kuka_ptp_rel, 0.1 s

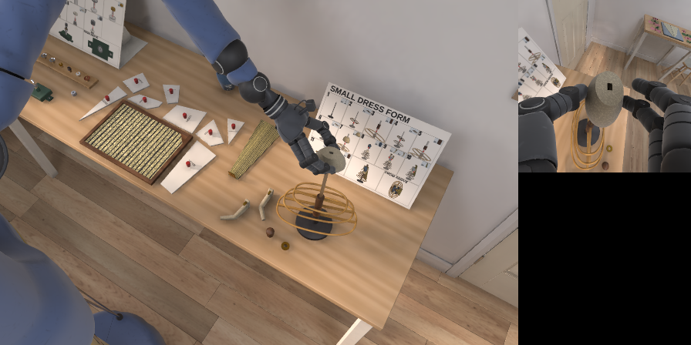R joints -38 127 -90 120 -16 -9 -24, -275 -887 1164, -78 -27 -56, -43 89 17, 56, tips 0 -36 176, 15 50 178, -15 35 179. Torso joints 856. Base. Camera -601 -327 2087, 38 -36 -85, -69 -73 0

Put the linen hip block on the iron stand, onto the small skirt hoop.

PTP_REL {A1 -0.02, A2 -0.23, A3 0.20, A4 -0.10, A5 -0.17, A6 -0.10, A7 0.13}
GRIP(41.9)
